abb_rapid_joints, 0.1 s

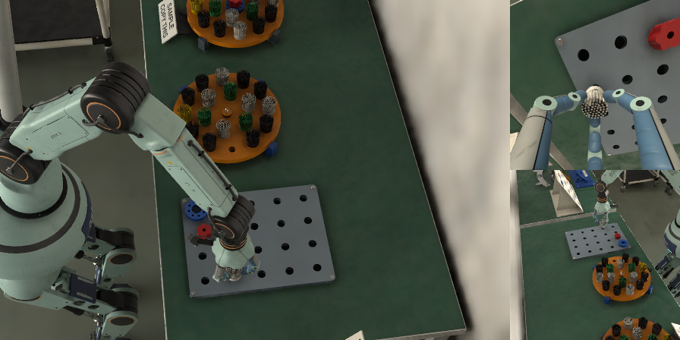R joints 30 28 107 8 37 -78, 397 -238 66, 1 -1 -100, 74 67 0, 29, tips 0 -22 146, 18 11 146, -21 12 146. Torso joints 247. Base. Camera 310 -954 1649, 9 52 -85, 99 -13 3
MoveAbsJ [29.6,27.8,107.2,7.5,36.6,-77.6], vmax, fine, tool0;
g_MoveTo 28.9;
Set_thumb [0.0,-22.1,146.1];
Set_index [18.3,11.1,146.3];
Set_middle [-20.7,11.8,146.0];
Set_torso [246.9];
Set_base [0.0,0.0,0.0];

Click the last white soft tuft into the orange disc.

MoveAbsJ [29.6,22.8,106.5,6.9,42.4,-76.5], vmax, fine, tool0;
g_MoveTo 13.0;
Set_thumb [0.0,-0.3,135.2];
Set_index [-9.0,-5.4,128.8];
Set_middle [5.7,-3.1,130.1];
Set_base [-0.1,0.0,0.0];
